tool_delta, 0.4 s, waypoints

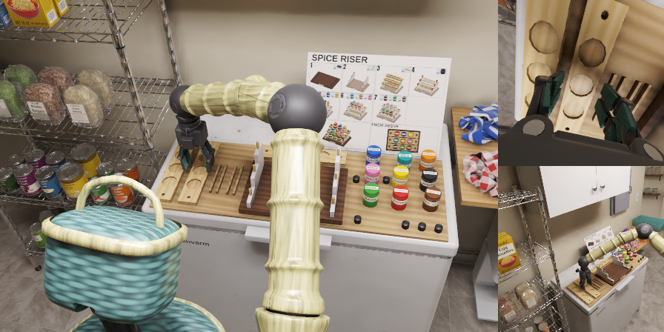R -242 1020 1118, 0 100 0, 98 0 -22, 65. Camera 1077, -6 68 73, 100 8 0

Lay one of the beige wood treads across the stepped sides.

R501500530500500500500
